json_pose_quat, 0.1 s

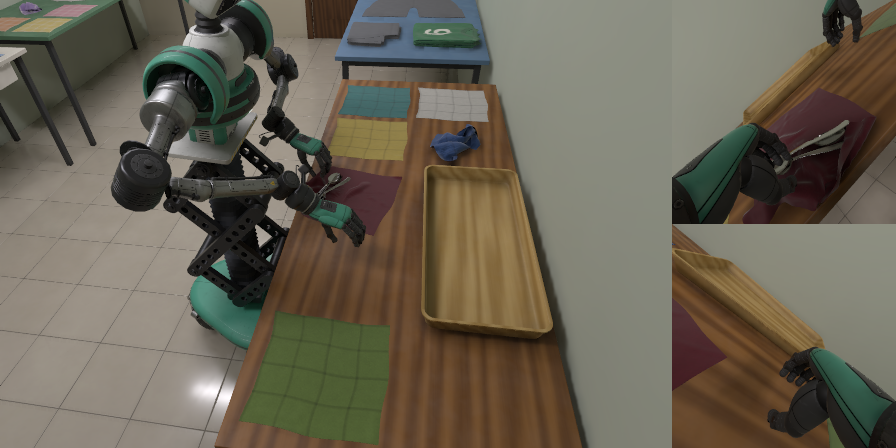R 423 -292 867, 21 1 -98, 98 1 21, 49, tips 14 15 124, 21 80 125, 4 79 125, -13 80 122, -27 82 109. L 279 40 829, 28 -8 -96, -92 26 -29, 22, tips 15 -29 124, 21 -65 125, 4 -66 125, -13 -66 122, -27 -68 109. Base. Camera 566 -1150 1680, -14 74 -66, 99 16 -3
{"right": {"position": [0.423, -0.292, 0.867], "rotation": [0.074, 0.700, 0.706, 0.078], "gripper": 0.049, "thumb": [0.014, 0.015, 0.124], "index": [0.021, 0.080, 0.125], "middle": [0.004, 0.079, 0.125], "ring": [-0.013, 0.080, 0.122], "little": [-0.027, 0.082, 0.109]}, "left": {"position": [0.279, 0.040, 0.829], "rotation": [0.087, -0.597, 0.789, -0.116], "gripper": 0.022, "thumb": [0.015, -0.029, 0.124], "index": [0.021, -0.065, 0.125], "middle": [0.004, -0.066, 0.125], "ring": [-0.013, -0.066, 0.122], "little": [-0.027, -0.068, 0.109]}, "base": [0.000, 0.000, 0.000]}

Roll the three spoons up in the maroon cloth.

{"right": {"gripper": 0.050, "thumb": [0.015, 0.015, 0.124]}, "left": {"position": [0.266, 0.032, 0.824], "rotation": [0.079, -0.620, 0.775, -0.098], "gripper": 0.023, "thumb": [0.015, -0.027, 0.124], "index": [0.021, -0.066, 0.125], "ring": [-0.013, -0.067, 0.122], "little": [-0.027, -0.069, 0.109]}}
